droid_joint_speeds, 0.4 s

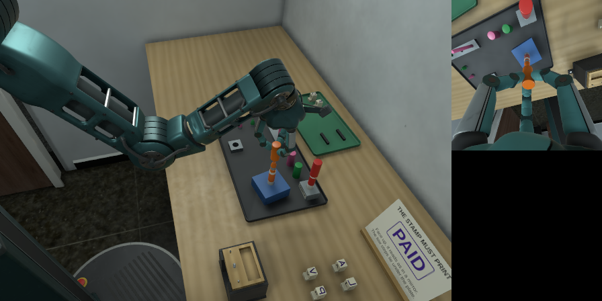R joints 36 29 98 28 -96 144, 494 -238 193, 1 0 -100, -98 -19 -1, 15, tips 0 -13 151, 15 9 151, -14 8 152. Torso joints 724. Base. Camera 52 -531 757, 45 49 -75, 73 -69 -1

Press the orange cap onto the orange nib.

[-0.03, 0.05, -0.13, -0.05, -0.01, 0.01, 0.80, 0.000, -0.003, 0.003, 0.000, 0.000, 0.000, 0.000, 0.000, 0.002, 0.000, 0.000, 0.000, 0.000]
